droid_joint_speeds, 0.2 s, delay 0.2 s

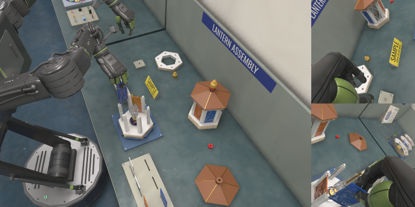R joints 107 4 -106 97 76 -105 133, 470 -16 1027, 4 -8 -100, 71 -70 9, 0, tips 15 41 124, 24 54 125, 7 54 125, -10 43 56, -22 41 51. L joints 105 74 -107 102 96 -49 -4, 500 340 1011, 0 0 -100, -87 50 0, 12, tips 15 -27 125, 15 -66 125, 6 -43 74, -10 -40 66, -22 -39 59. Torso joints 444. Base. Camera 547 -664 1731, 6 60 -80, 100 -10 0

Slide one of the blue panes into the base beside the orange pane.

[-0.15, -0.03, -0.09, -0.01, -0.12, 0.07, 0.09, 1.00, 0.000, 0.000, 0.000, 0.000, 0.000, 0.000, 0.000, 0.000, 0.000, 0.000, 0.000, 0.000, 0.000, 0.000, 0.000, 0.00, 0.00, 0.00, 0.00, 0.00, 0.00, 0.00, 0.87, 0.000, 0.000, 0.000, 0.000, 0.000, 0.000, 0.000, 0.000, 0.000, 0.000, 0.000, 0.000, 0.000, 0.000, 0.000, 0.000, 0.000, 0.000, 0.00]
